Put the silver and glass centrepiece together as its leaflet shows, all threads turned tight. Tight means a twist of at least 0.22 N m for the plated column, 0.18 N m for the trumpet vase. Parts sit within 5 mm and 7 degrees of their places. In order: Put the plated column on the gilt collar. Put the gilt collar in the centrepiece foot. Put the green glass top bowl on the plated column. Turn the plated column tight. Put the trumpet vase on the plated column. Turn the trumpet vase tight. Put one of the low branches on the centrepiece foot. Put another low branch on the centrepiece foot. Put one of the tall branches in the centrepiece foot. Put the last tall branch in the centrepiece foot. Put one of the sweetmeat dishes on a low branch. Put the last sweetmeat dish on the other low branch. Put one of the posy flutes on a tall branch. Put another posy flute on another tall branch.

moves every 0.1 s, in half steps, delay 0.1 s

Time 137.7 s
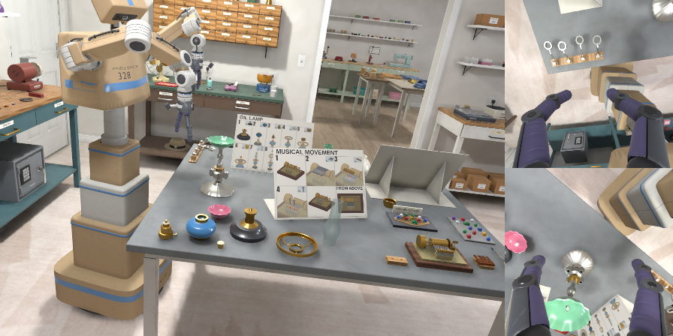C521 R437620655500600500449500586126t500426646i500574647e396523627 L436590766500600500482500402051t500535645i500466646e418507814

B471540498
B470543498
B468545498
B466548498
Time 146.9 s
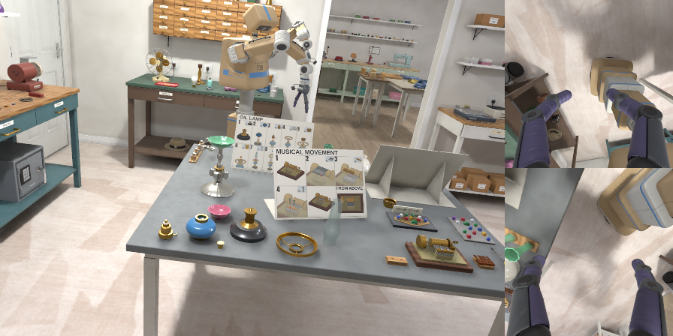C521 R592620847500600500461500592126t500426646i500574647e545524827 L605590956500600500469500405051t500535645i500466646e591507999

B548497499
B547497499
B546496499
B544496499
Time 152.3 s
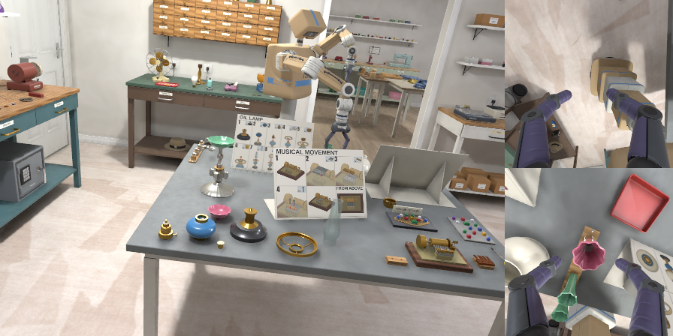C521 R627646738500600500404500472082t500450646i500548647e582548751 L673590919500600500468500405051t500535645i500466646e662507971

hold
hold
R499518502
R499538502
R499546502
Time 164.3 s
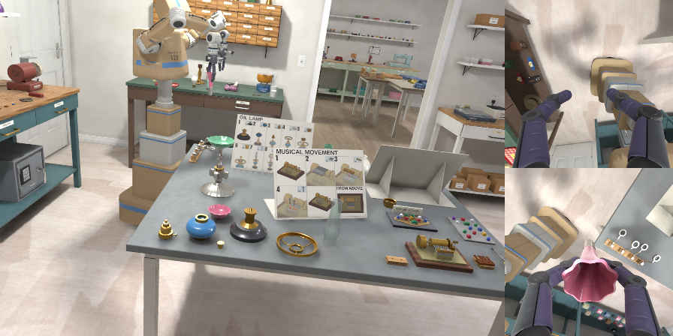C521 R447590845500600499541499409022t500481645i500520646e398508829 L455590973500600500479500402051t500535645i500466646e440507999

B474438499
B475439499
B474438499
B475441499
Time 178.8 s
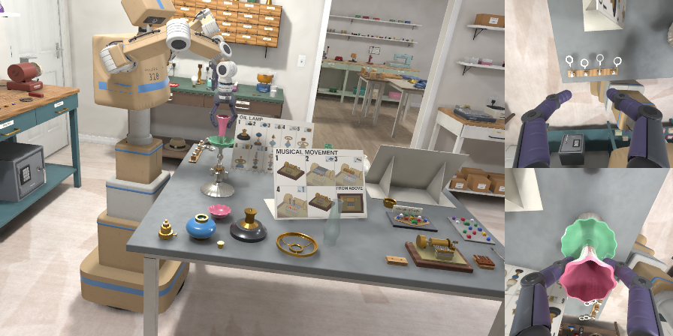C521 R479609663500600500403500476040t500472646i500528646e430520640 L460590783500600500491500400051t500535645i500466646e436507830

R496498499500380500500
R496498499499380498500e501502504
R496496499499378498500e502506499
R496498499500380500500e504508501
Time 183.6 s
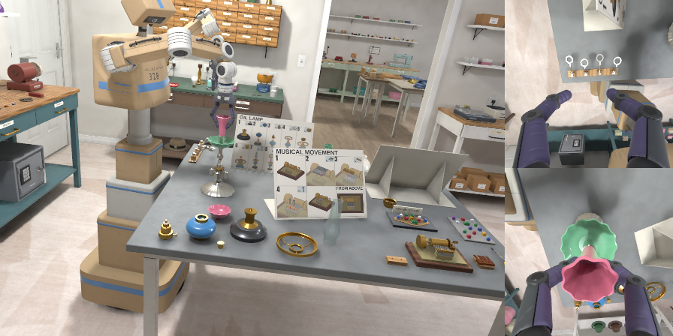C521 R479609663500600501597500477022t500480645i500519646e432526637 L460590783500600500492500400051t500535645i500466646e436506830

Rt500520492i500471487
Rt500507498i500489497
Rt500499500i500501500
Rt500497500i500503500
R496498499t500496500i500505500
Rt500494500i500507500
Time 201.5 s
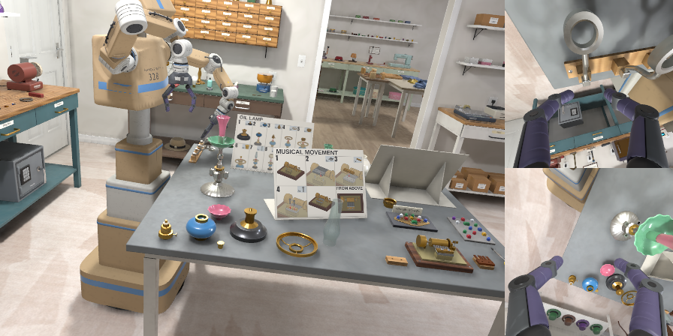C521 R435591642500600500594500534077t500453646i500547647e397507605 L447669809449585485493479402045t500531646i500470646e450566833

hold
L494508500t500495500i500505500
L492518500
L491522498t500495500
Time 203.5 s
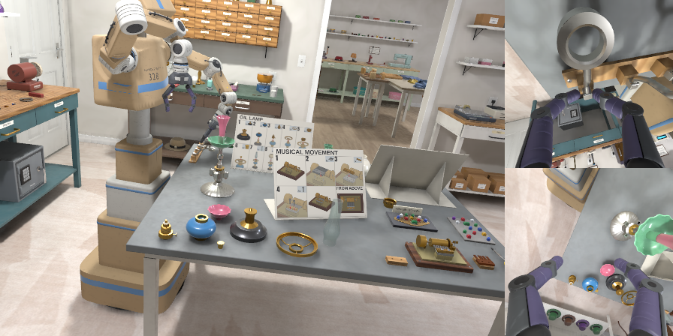C521 R435591642500600500594500534077t500453646i500547647e397507605 L445676808449585485493479402015t500513646i500481646e450571830

Lt500475486i500535480
Lt500476486i500535480
Lt500475486i500536480
hold
Li500536479
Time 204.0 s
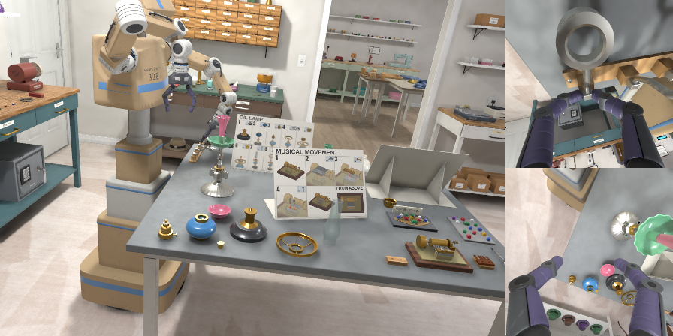C521 R435591642500600500594500534077t500453646i500547647e397507605 L445676808449585486493480402011t500511645i500483646e450571830

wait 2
L498496501
L498488501
L498480501
L498474501
L498472501t500475485i500533481
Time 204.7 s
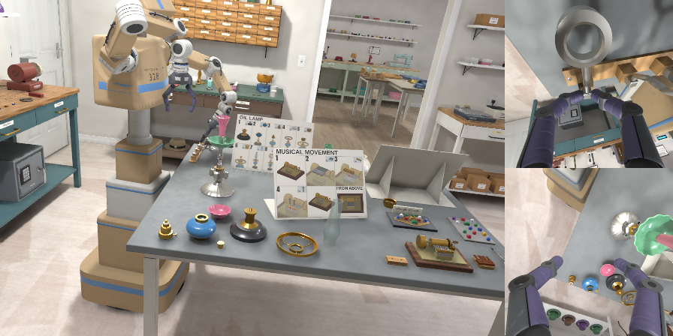C521 R435591642500600500594500534077t500453646i500547647e397507605 L445674808449585486493480402007t500510645i500486644e450570831

L498472501
L498476499
L498486499
hold
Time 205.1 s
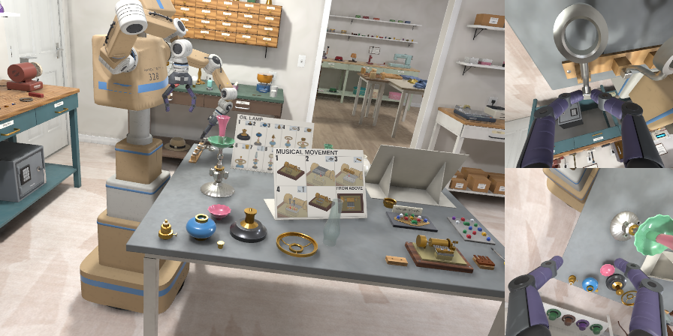C521 R435591642500600500594500534077t500453646i500547647e397507605 L445670808449585486493479402007t500510645i500486645e450567833

hold
L498472494502498501500
L500446485502494499500
L506424469504488499500
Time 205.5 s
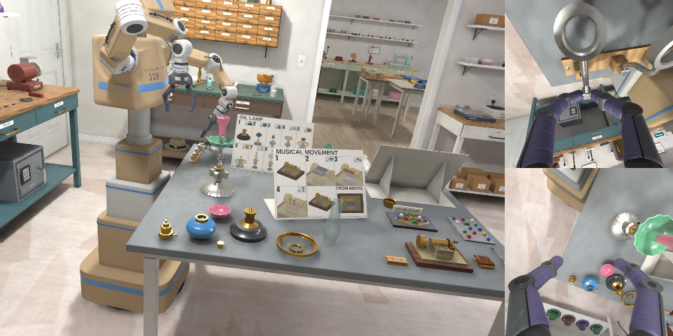C521 R435591642500600500594500534077t500453646i500547647e397507605 L445666808449585486494480402007t500509645i500486645e450565834

L508410456504484499500
L509404452506484498500
L510404449506482498500
L511406451504482501500
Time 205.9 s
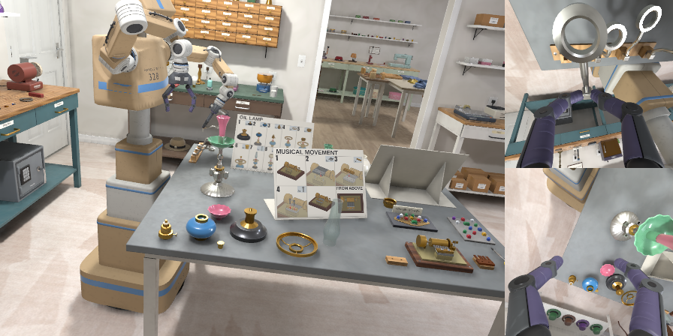C521 R435591642500600500594500534077t500453646i500547647e397507605 L448648799453586483505484401007t500509645i500486645e448556839

L510402449504482501500e507448494
L508404450504482501500e507440490
L509406452504482501500e506434486
L509406452504482501500e505440482
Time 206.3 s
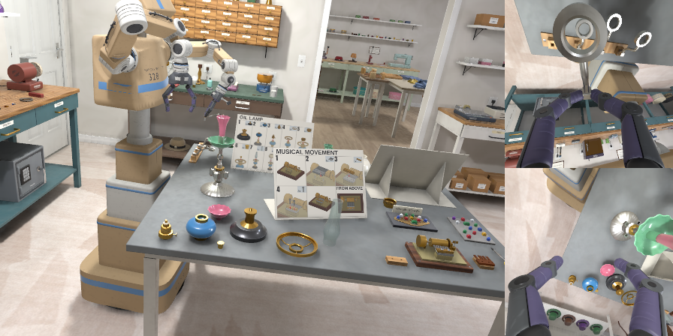C521 R435591642500600500594500534077t500453646i500547647e397507605 L450629788456587480518487403007t500509644i500486645e448545839

L509406452504482501500e503442480
L510404449504482501500e503440474
L510404449502482499500e499442475
L508404450502482499500e497442474
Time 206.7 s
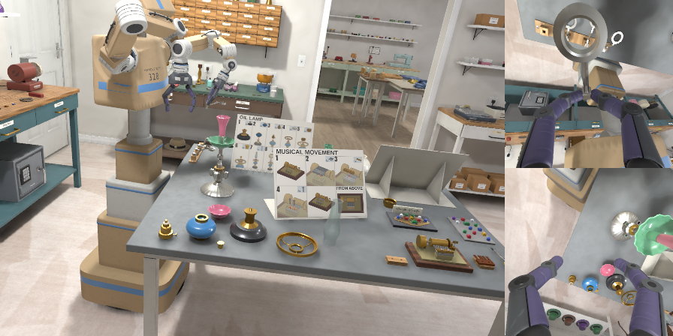C521 R435591642500600500594500534077t500453646i500547647e397507605 L453609778459588477531490405007t500509644i500486645e448532835

L509404452502482501500e495442470
L511406451504482501500e496446466
L511408451504482501500e493442462
L507422460502484501500e490450467
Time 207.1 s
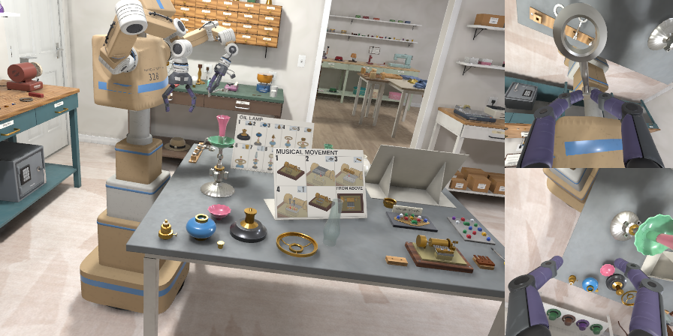C521 R435591642500600500594500534077t500453646i500547647e397507605 L456590768462589474543492410007t500509644i500486645e447521830

L503446474500490500500
L500468485500494500500
hold
L498498501
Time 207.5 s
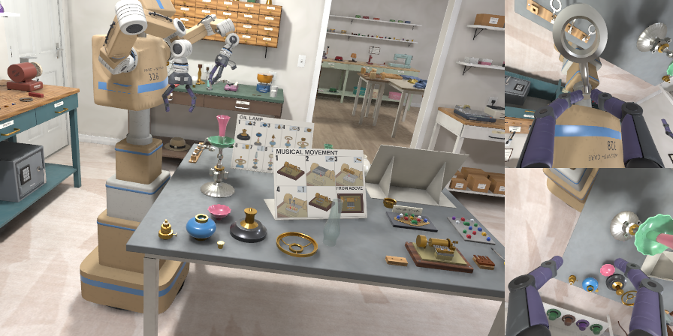C521 R435591642500600500594500534077t500453646i500547647e397507605 L457580763464589473549493413007t500509644i500486645e445513825

hold
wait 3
L499500502
hold
hold
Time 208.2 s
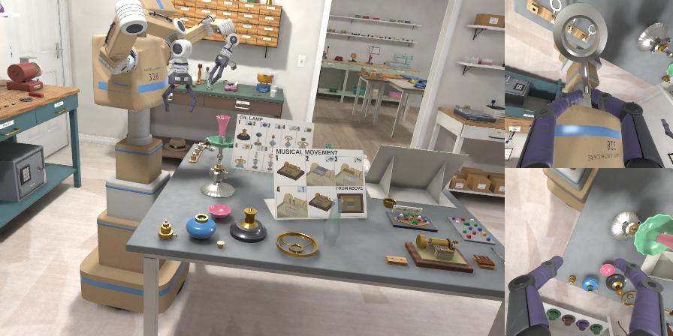C521 R435591642500600500594500534077t500453646i500547647e397507605 L457580763464589472549493413007t500509644i500486645e445513825

hold
B501499497
B502497488
B503494474
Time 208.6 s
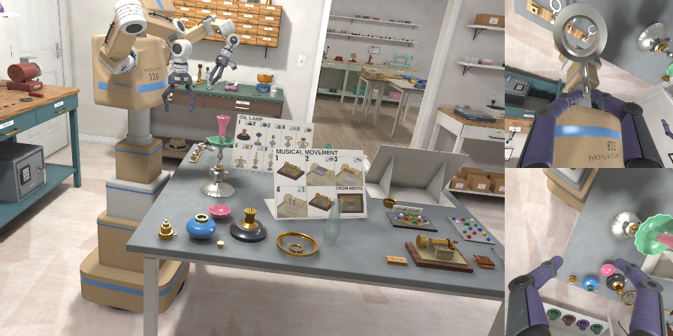C521 R435591642500600500594500534077t500453646i500547647e396507605 L458581762463589473549493413007t500509644i500486645e445513825

L497496497 B505491460
B507487448
B508485439
B509483430
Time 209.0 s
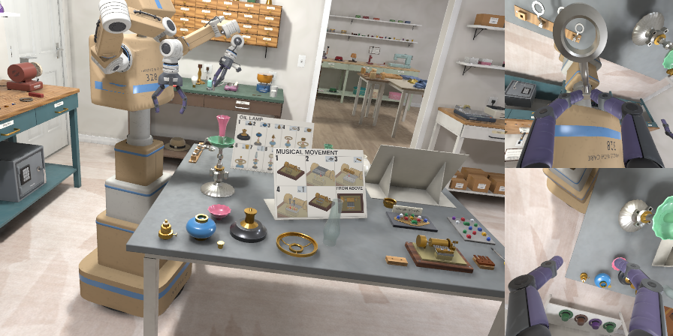C521 R425591630500600500598500521077t500453646i500547647e385507599 L463581747460589477538493408007t500509644i500486645e457513813

B509482426
B510481422
B510481422
B509481424
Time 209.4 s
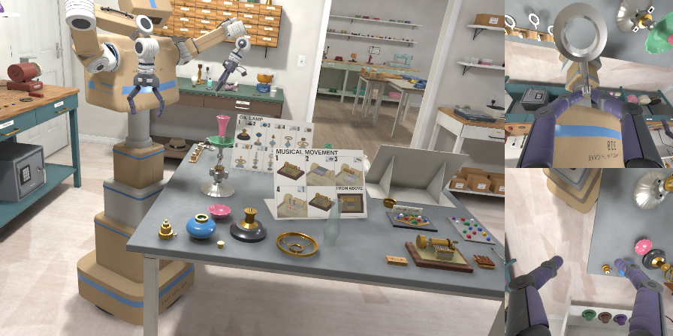C521 R405591613500600500600500500077t500453646i500547647e360507591 L468580718456589487517493402007t500509644i500486645e475513785

B508483432
B508485438
B507488451
B505491463
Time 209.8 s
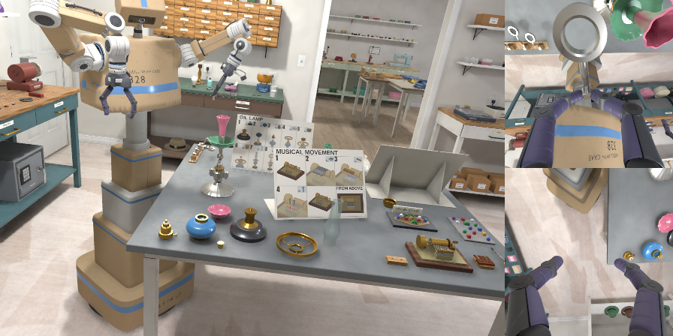C521 R385591601500600500598500481077t500453646i500547647e335507589 L466580693455589495498494400007t500509644i500486645e487513756

B503494475
B502496487
B506491488
B513480475
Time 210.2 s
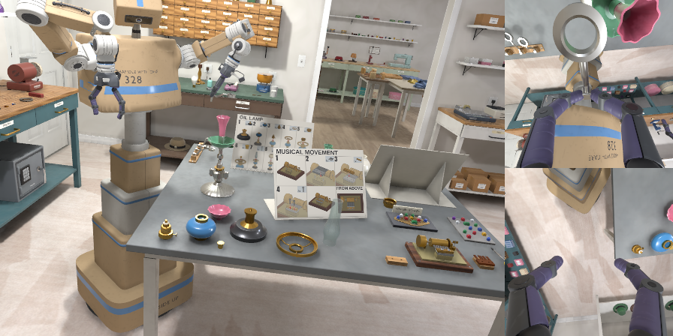C521 R378591598500600500597500474077t500453646i500547647e325507589 L465580684454589498491493401007t500509644i500485645e490513743

B521468459
B526459447
B527457445
B525460449
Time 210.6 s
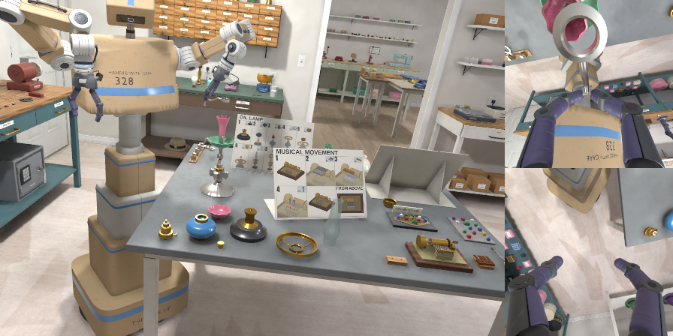C521 R361591581500600501593500462077t500453646i500547647e310508581 L458581656454589504479494402007t500509644i500485645e491513715

B520469461
B511483478
hold
hold
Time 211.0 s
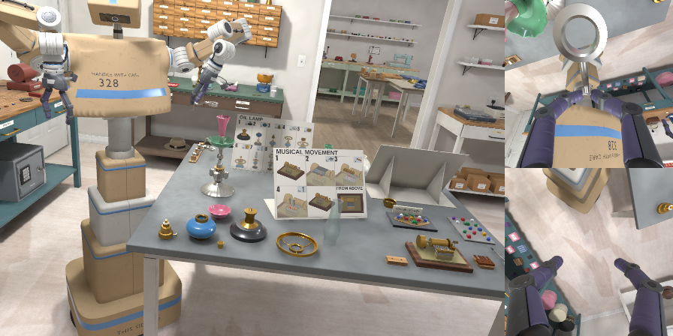C521 R346591571501600500589500454077t500453646i500547647e294507575 L450580636455589509470494405007t500509644i500485645e489513690

hold
hold
hold
hold
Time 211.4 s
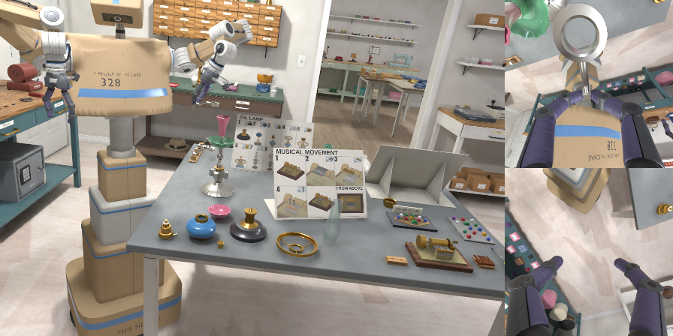C521 R347591572500600500589500454077t500453646i500547647e293507575 L451580637455589508470493405007t500509644i500485645e488513688

hold
hold
hold
hold
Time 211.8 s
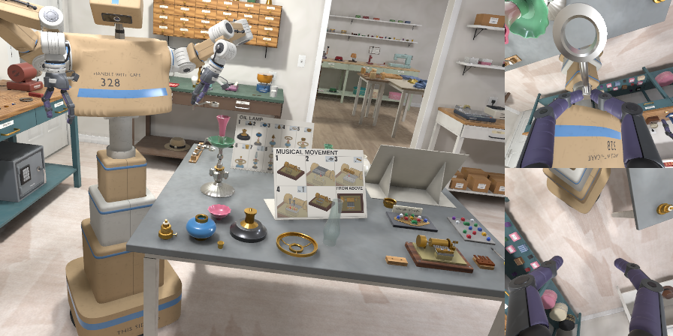C521 R347591572500600500589500454077t500453646i500547647e293507575 L451580637455589508470493405007t500509644i500485645e488513689

L513518496
L531542491
L548564486
L560574483
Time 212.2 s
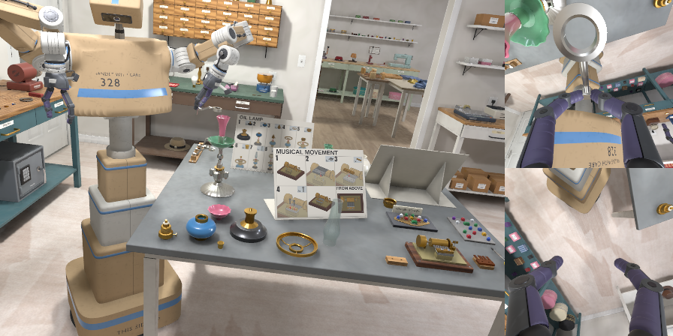C521 R347591572500600500589500454077t500453646i500547647e294507575 L455586636455589508470494405007t500509644i500485645e489515687

L567582480
L565584479
L565584481
L564582485
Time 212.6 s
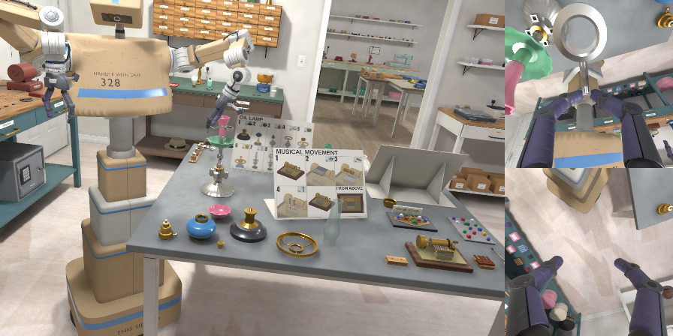C521 R347591572500600500589500454077t500453646i500547647e293507575 L469604631454589509470494405007t500509644i500485645e490523680

L563584494
L563588500e502570464
L560588512e502574470
L557588523498498499500e503572482
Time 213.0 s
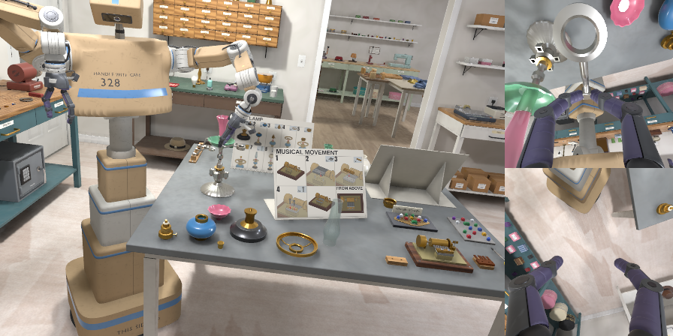C521 R347591572500600500589500454077t500453646i500547647e293507575 L482622630454589509470494405007t500509644i500485645e490534672

L551582539e508564500
L546580557e513564515
L536568573t500477487i500534480e522554533
L529560583
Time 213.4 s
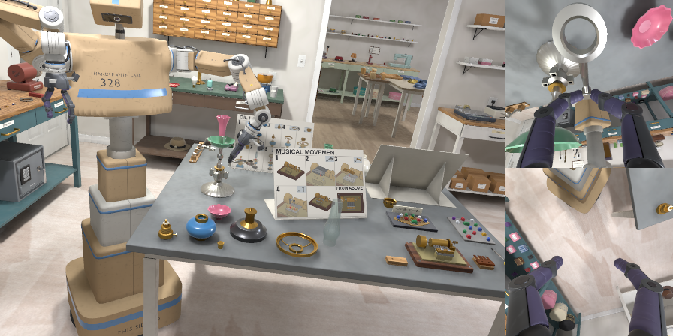C521 R347591572500600500589500454077t500453646i500547647e293507575 L493640639454589508470493405007t500509644i500485645e492548672

L517546587
L507534579e522522562
L489522555
L475512530
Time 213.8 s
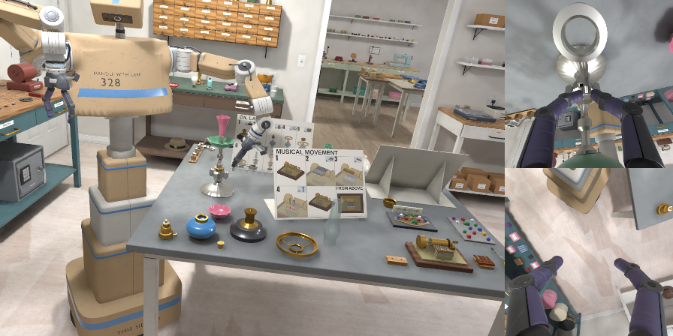C521 R347591572500600500589500454077t500453646i500547647e293507575 L496650656455589507471493405007t500509644i500486645e498554685

L474504510
L479502506
hold
hold
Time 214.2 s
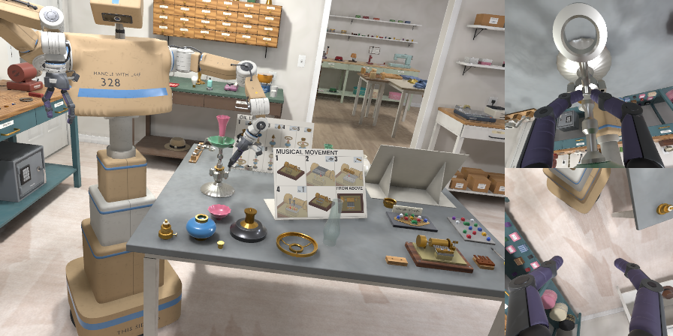C521 R347591572500600500589500454077t500453646i500547647e293507575 L492652658455589507470493405007t500509644i500486645e499556691

hold
L496496501
hold
L490498503502500499500
L485502504
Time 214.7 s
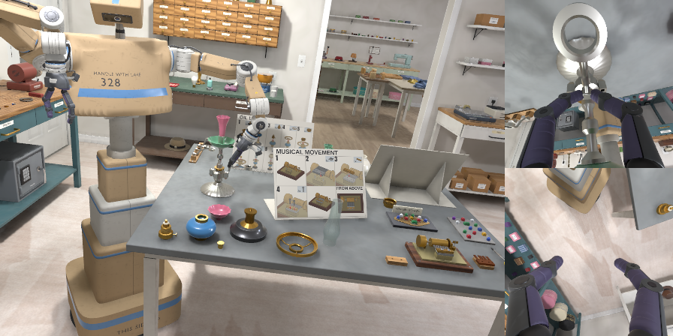C521 R347591572500600500589500454077t500453646i500547647e293507575 L492652659455589507471493405007t500509644i500486645e499556691

L485504504502500499500
L488504503501500498500
L492504502
L495506504499500498500
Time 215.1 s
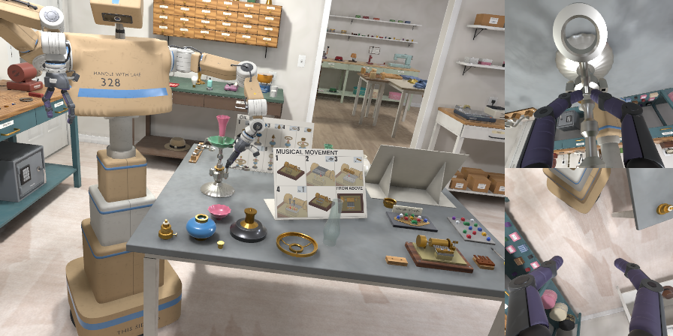C521 R347591572500600500589500454077t500453646i500547647e293507575 L489654659456589509470495405007t500509644i500486645e499556692

L497508503499500496500
L496508501
L494510502499500496500
L494512502498500494500
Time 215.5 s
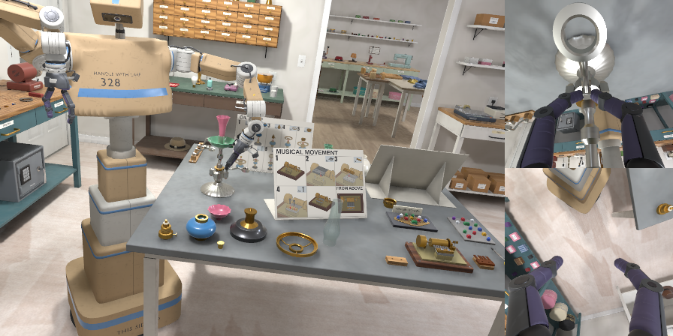C521 R347591572500600500589500454077t500453646i500547647e293507575 L489656659457590509470495405007t500509644i500486645e499557692

L496512501498500492500
L497510503
L497504503497500497500
hold
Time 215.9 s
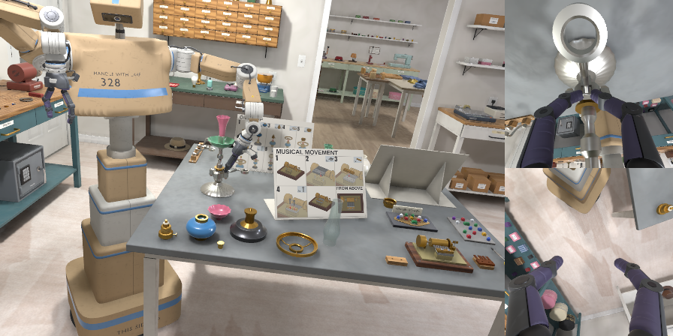C521 R347591572500600500589500454077t500453646i500547647e293507575 L488659659460591508470495405007t500509644i500486645e499559693

L498498501
hold
Lt500482491i500527486
Lt500494497i500510496
L498498501500502500500t500501500i500499500
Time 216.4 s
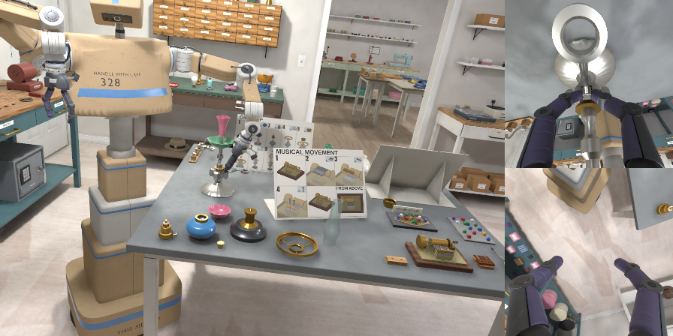C521 R347591572500600500589500454077t500453646i500547647e294507575 L488659659461592507470494405007t500509645i500485645e499559694

Lt500503500i500497500
L499498502t500505500i500496500
L502490501t500520501i500484501
L506480500500498500500t500518501
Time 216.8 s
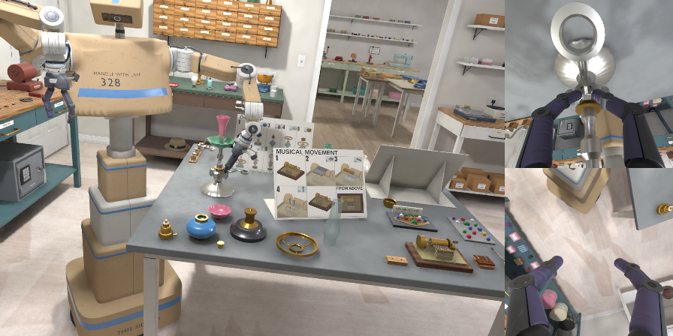C521 R347591572500600500589500454077t500453646i500547647e294507575 L488659659461592507469495405014t500513645i500482645e499559694

L512470499i500491501
L517462495501498498500
L528450483499500490500
L537440468496502480500
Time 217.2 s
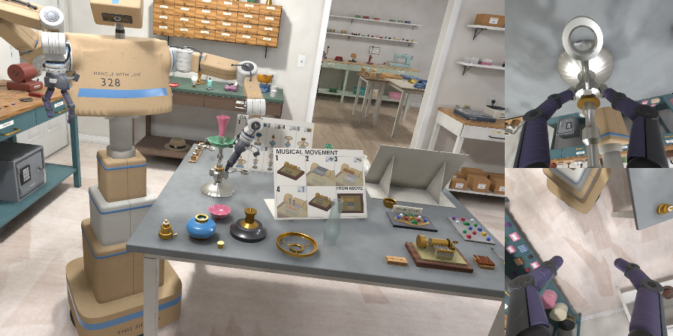C521 R347591572500600500589500454077t500453646i500547647e293507575 L491654659461592507470495405045t500531646i500469646e500556694

L544436458494502473500
L546432451495500468500
L550432450494500464500
L549436452494502466500
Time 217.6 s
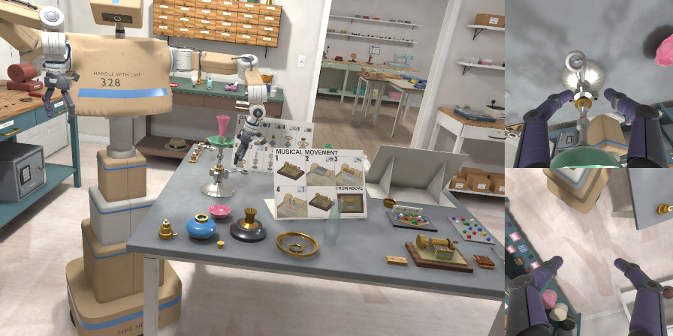C521 R347591572500600500589500454077t500453646i500547647e294507575 L501642650478598504469497405045t500531646i500469646e500547693

L540444459494502473500
L527460471496500480500
L513478486499500488500
hold
